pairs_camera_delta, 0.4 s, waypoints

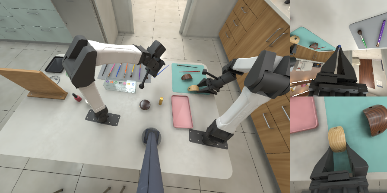R 347 -51 726, -51 42 75, 4 -86 50, 40. L 62 -133 703, 41 3 91, -72 -61 34, 6. Camera 628, 0 -49 -87

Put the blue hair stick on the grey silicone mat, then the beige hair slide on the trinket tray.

R: position x=+0 y=+0 z=+0 rotation rx=+0.0 ry=+0.0 rz=-0.1 grip=-5 | L: position x=-38 y=-25 z=+15 rotation rx=-0.3 ry=-10.6 rz=-19.9 grip=-6
